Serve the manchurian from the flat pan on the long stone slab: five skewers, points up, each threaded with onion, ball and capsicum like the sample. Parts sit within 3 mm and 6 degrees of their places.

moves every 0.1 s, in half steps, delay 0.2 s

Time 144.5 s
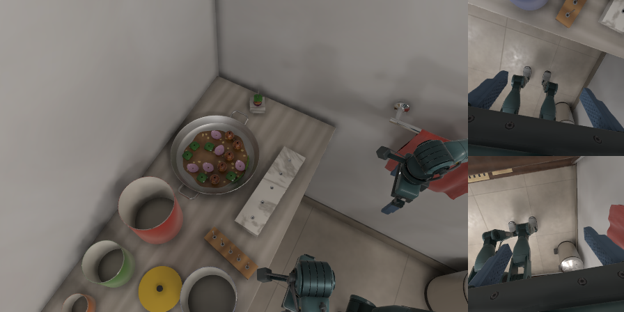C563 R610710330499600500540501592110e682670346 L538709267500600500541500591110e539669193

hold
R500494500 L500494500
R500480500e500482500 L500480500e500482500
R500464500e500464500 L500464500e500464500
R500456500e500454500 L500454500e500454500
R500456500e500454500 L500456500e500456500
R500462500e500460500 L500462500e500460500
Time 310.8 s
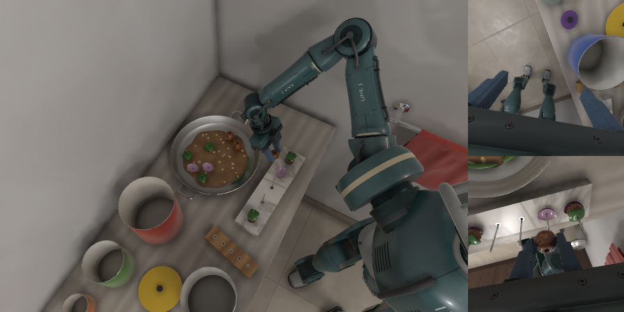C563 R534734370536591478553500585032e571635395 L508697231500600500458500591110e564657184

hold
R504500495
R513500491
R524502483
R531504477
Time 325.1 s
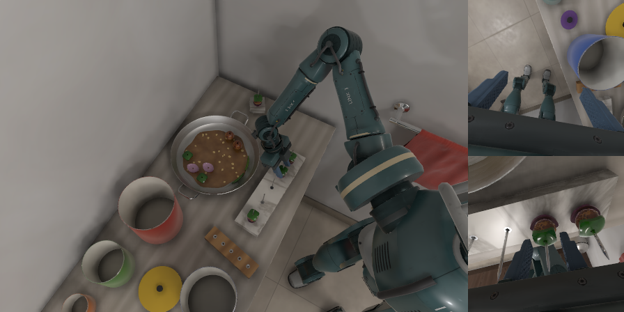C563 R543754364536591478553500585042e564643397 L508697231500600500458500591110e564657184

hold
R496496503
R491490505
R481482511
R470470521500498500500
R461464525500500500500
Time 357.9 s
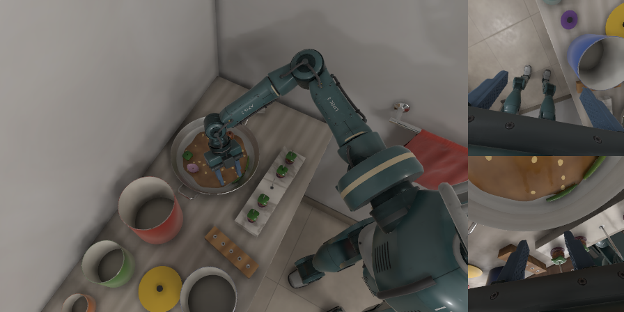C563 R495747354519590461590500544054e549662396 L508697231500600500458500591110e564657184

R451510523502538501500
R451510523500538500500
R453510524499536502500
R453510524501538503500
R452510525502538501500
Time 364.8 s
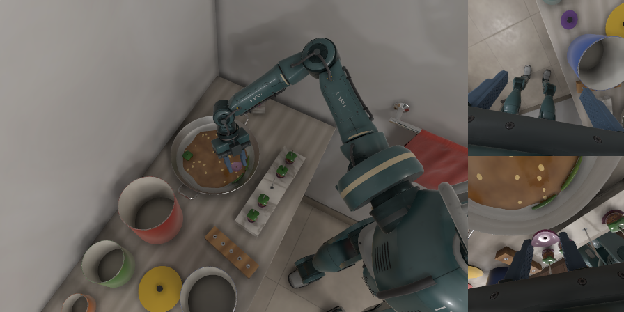C563 R506741361523591464585500553041e556652397 L508697231500600500458500591110e564657184

R554484489501464498500
R553484488499464497500
R547486490498466499500
R544488493498470499500
R532490494500478500500
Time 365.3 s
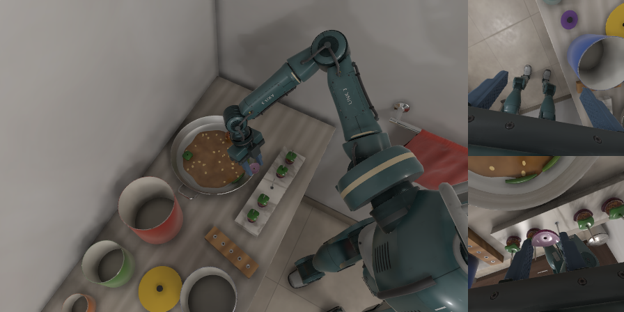C563 R521737358534591474561500580041e560645397 L508697231500600500458500591110e564657184

R521494495501486498500
hold
R502500501
hold
hold
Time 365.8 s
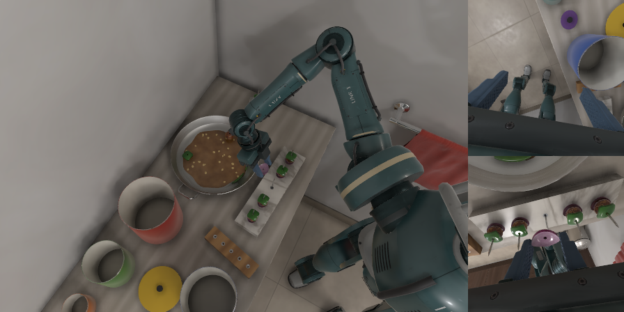C563 R525736357536590478553499585041e562644397 L508697231500600500458500591110e564657184

R506500496
R513502491
R525502486499500502500
R534502481
R534504481
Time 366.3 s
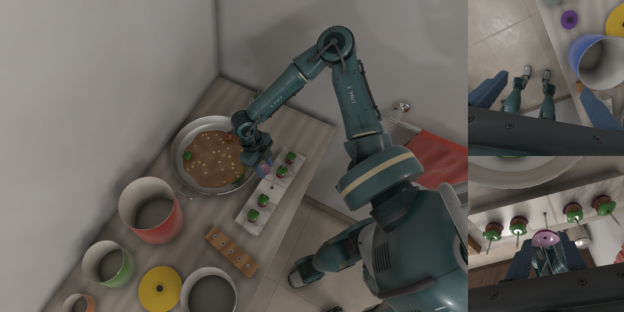C563 R529736355536591478553500585041e563642396 L508697231500600500458500591110e564657184

R529508483
R521514488
R512520493
R506526496
R500534500
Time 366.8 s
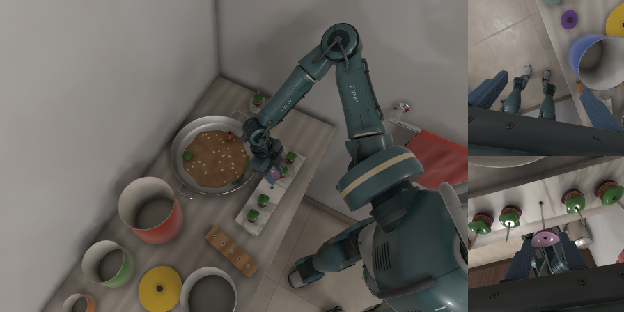C563 R535739352536591478553500585041e564641396 L508697231500600500458500591110e564657184

R499544502
R500552500499500502500
R500556500
R500556500
R500550500
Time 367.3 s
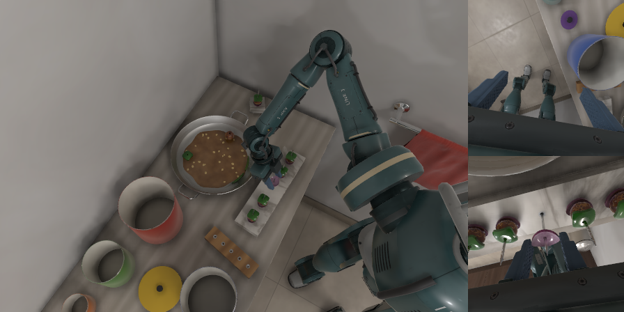C563 R535751352535591477553501585041e558648397 L508697231500600500458500591110e564657184

R500540500
R498524499
R500512500
R500506500
R500502500
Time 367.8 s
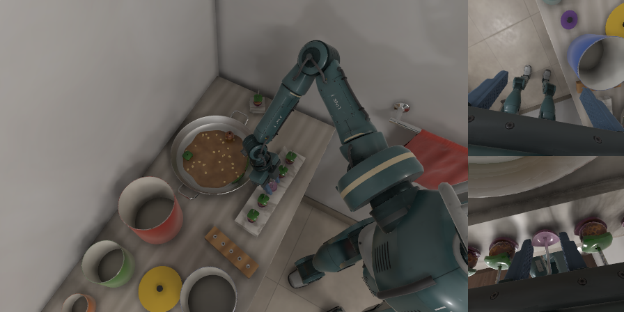C563 R535760351535591477554501584041e554654397 L508697231500600500458500591110e564657183

hold
hold
R500500500500500500510
hold
hold
hold
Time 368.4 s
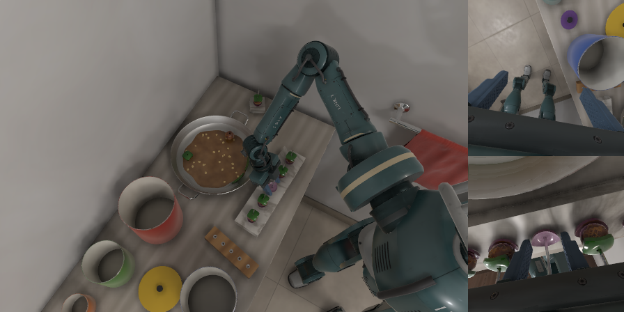C563 R535761351535591477554501584051e553654397 L508697231500600500458500591110e564657184

R497496501
R493488505
R484476510
R474462516
R467452522501500498500
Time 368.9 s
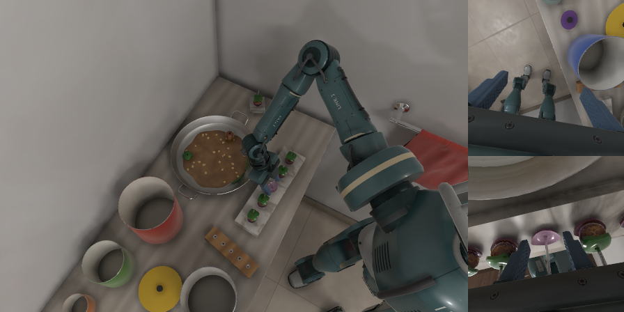C563 R533758352535591477554501584051e554652397 L508697231500600500458500591110e564657184

R463448526
R459454533501506498497
R458468544500514500496
R457486555500524500500
R457502566500530500497
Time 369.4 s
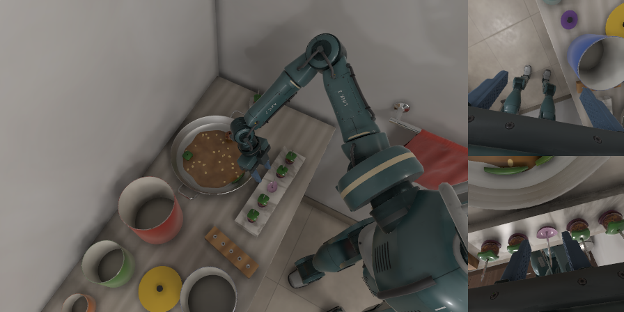C563 R523746361535591476558500582047e558648397 L508697231500600500458500591110e564657184

R456510572502534501500
R456514576502538501497
R456516576502538501500
R455516574502538501500
R455516574502538501500
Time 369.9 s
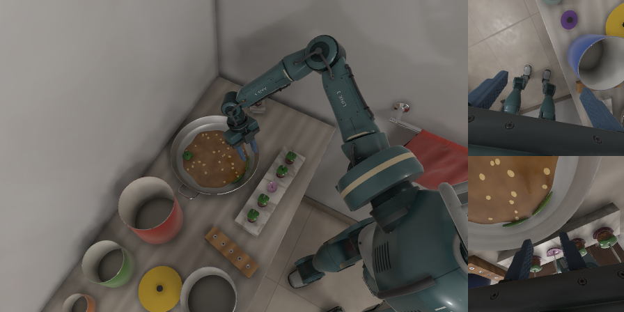C563 R511748380525591466581500559041e556652397 L508697231500600500458500591110e564657183

R456514576502536501500
R455514574502536501500
R458514566500534500500
R467510553500526500500
R480506537502518501500
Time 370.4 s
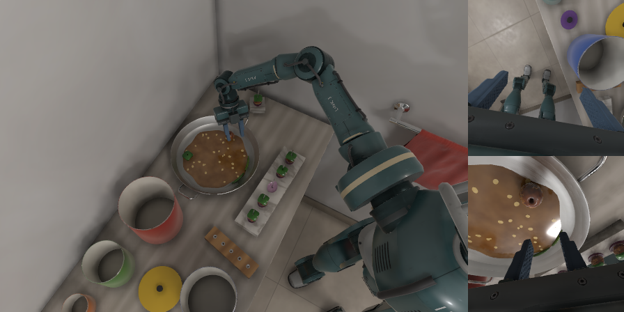C563 R499752399513590459596499528041e551662397 L508697231500600500458500591110e564657183

R488504521502510501500
R496502509
hold
hold
hold
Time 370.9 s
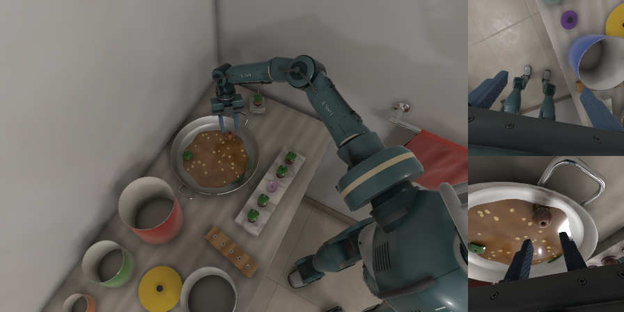C563 R496753404509590458598500520041e548666396 L508697231500600500458500591110e564657183

R500506500
R499516502
R499528502502500501500
R497538501
R499540502
R499538502
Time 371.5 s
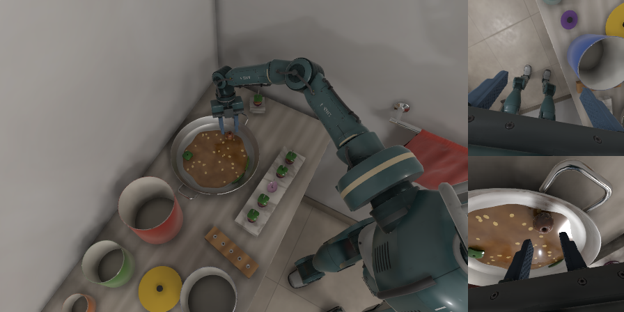C563 R495759404509591459598500520041e547669395 L508697231500600500458500591110e564657184

R499526502
R500516500
hold
hold
R500500500500500500497
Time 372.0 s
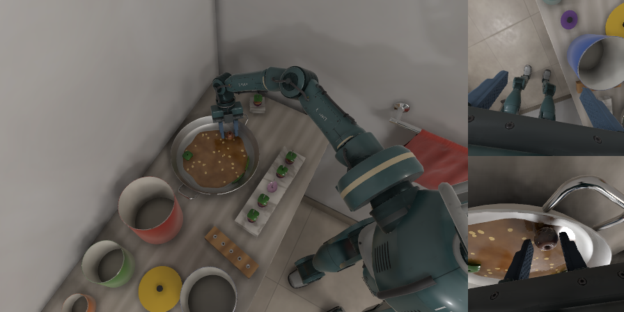C563 R495765404509591459598500520041e545674394 L508697231500600500458500591110e564657184

R500500500500500500496
hold
R500500500500500500497
hold
R500500500500500500497
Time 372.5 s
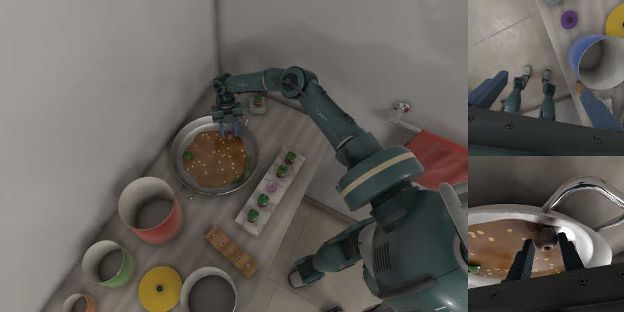C563 R495765404509591459598500520034e545674394 L508697231500600500458500591110e564657184

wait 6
R500490500
R500478500
R501460498
R504446493500498500500
R512442479500492500500
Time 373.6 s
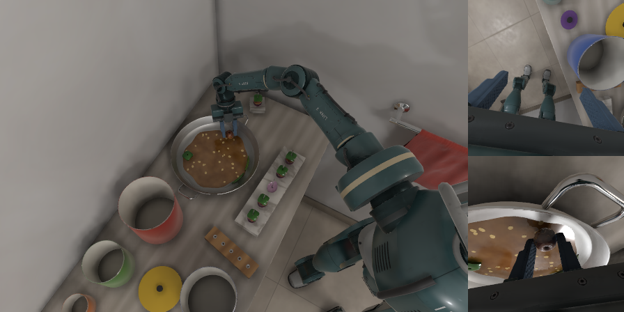C563 R495762404509591459598500520032e546670395 L508697231500600500458500591110e564657184

R524448465498484499500
R534456445498474499500
R543464430498466499500e537450507
R549470424498464499500e538456505
R550472420498462499500
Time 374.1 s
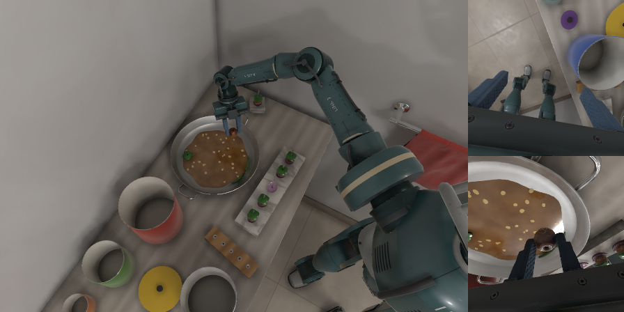C563 R501748395515591461594500535032e555655397 L508697231500600500458500591110e564657184

R550472420498462499500
R550472417498462499500
R550472420498462499500
R550472422498462499500
R545474426498464499500
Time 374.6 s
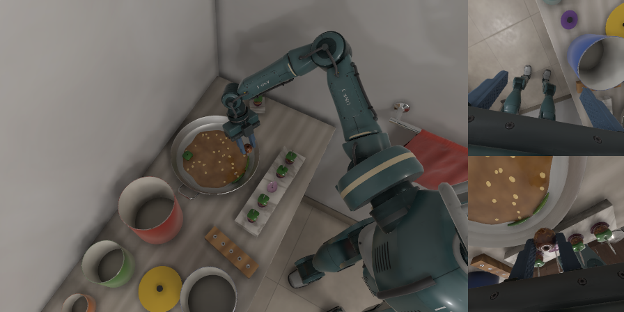C563 R515740374527591469576500565032e562645397 L508697231500600500458500591110e564657184

R539478434498468499500
R528484452498478499500
R519490471498486499500
R509494487
hold
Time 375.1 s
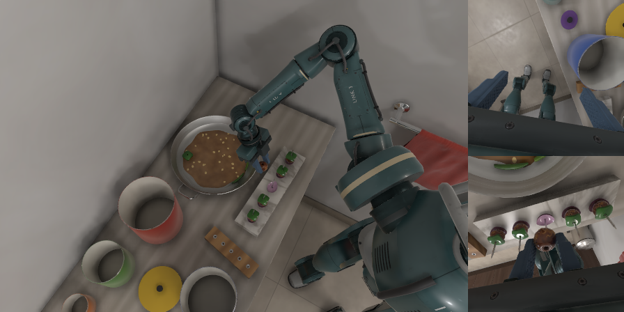C563 R526734357535591477554500584032e563642396 L508697231500600500458500591110e564657184

hold
hold
R506502496
R513502491
R526502484501498498500
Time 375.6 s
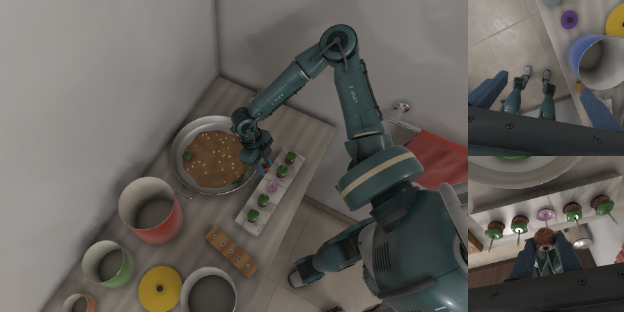C563 R526734357535591477554501584032e564642396 L508697231500600500458500591110e564657184

R533504478
R532508480
R528512485
R518520491
R509528495
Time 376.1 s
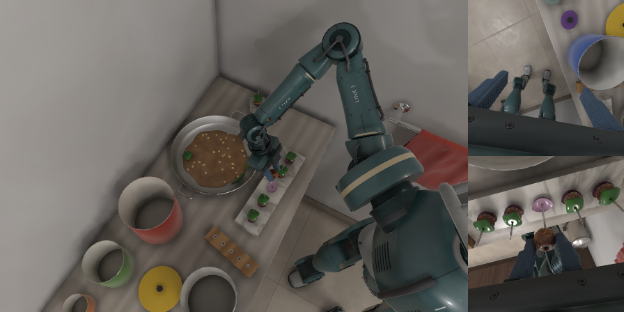C563 R534736352536591478553500585032e565640396 L508697231500600500458500591110e564657184

R503538499
R500548500
R500556500
R500560500
R500556500
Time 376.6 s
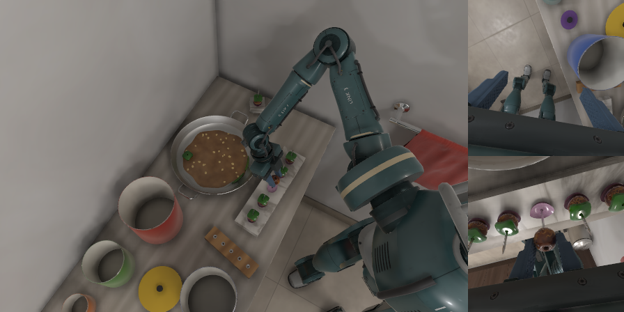C563 R535747351536590478553500585032e559645397 L508697231500600500458500591110e564657184

R503546499500498500500
R502530501
R500514500
R500506500
hold
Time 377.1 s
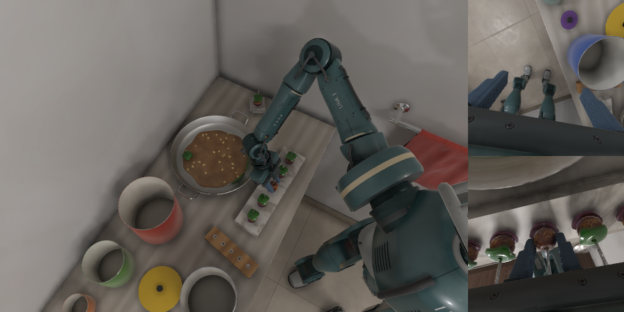C563 R535758351537590478553500585032e554652397 L508697231500600500458500591110e564657184

hold
hold
R501502498500500500507
hold
hold
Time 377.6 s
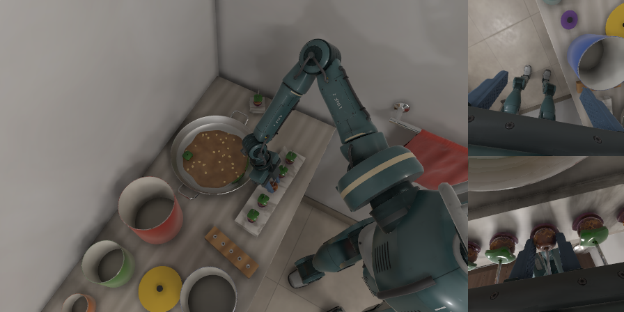C563 R535758351536590478553500585032e554652397 L508697231500600500458500591110e564657184

hold
R496494503
R493488505
R484478510
R474464516500502500500
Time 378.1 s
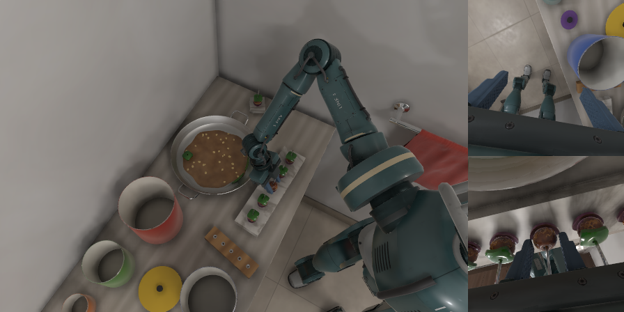C563 R534757352536590478553500585039e555652397 L508697231500600500458500591110e564657184

R465454521
R459450524500504500500
R457458524500508500503
R454470522501516503500
R452486521502524501500
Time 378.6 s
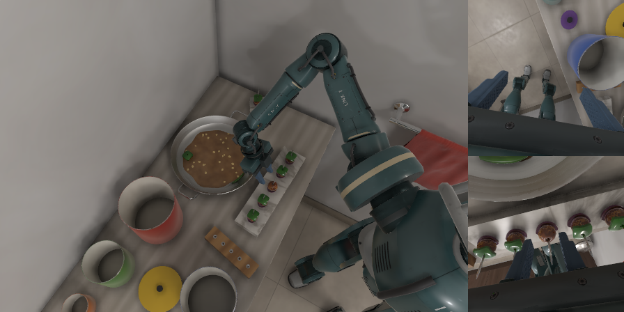C563 R525746357535591476555500583042e558648397 L508697231500600500458500591110e564657184

R449498522500530500500
R448506519500534500500
R446510518500538500500
R446510518500538500500
R448510519501536503500
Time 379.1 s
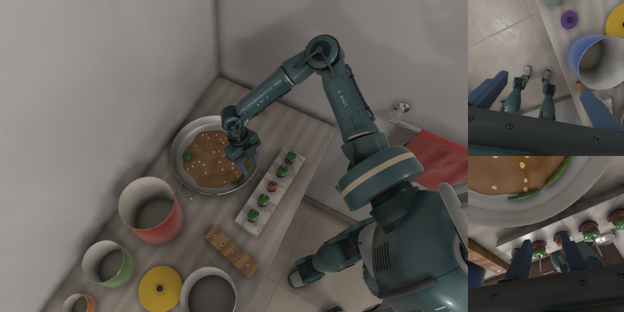C563 R511745362527591468577500564042e556651397 L508697231500600500458500591110e564657184

R447510521501536503500
R446508518500538500500
R446508520500538500500
R446510520501536503500
R447510521501536503500
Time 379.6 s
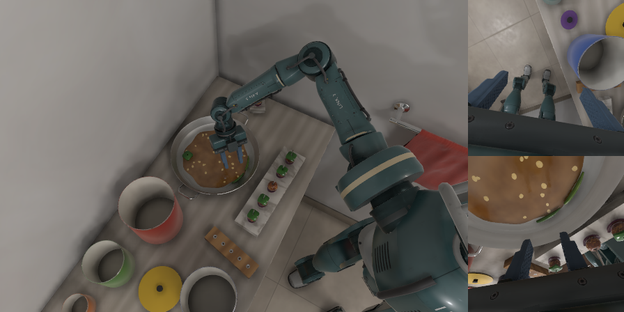C563 R497747367515590460594500534042e552657397 L508697231500600500458500591110e564657184

R448508519502538501500
R447508521502538501500
R446508520499536502500
R445508522499536502500
R446508523502536501500
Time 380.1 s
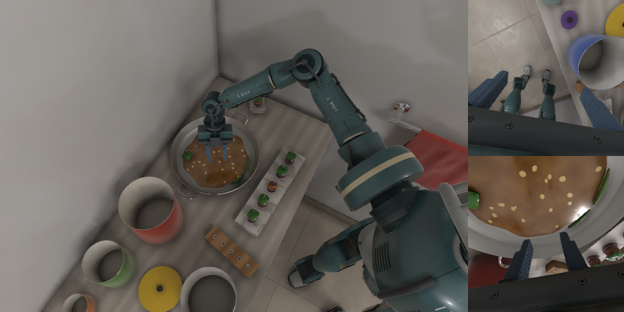C563 R482749373500591458600500500042e549663396 L508697231500600500458500591110e564657184

R446510523502536501500
R445510522501538503500
R445508522499538502500
R446506523500536500500
R449508522502534501500
